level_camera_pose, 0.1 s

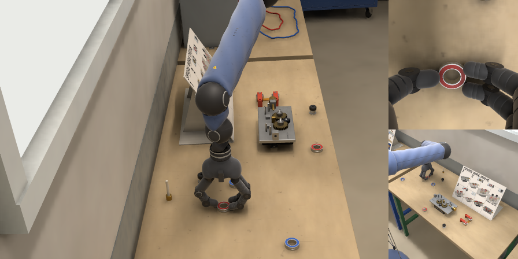R -5 1113 1370, 0 100 -1, 100 0 -7, 29, tips 0 -29 159, 15 22 161, -15 23 160. Base. Camera 1124, -4 52 85, 100 8 0
R499778593500600499600500493029t500500500i500500500m500500500 B500500500

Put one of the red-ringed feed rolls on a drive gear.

R499778593500600499600500493014t500508497i500494497m500494498
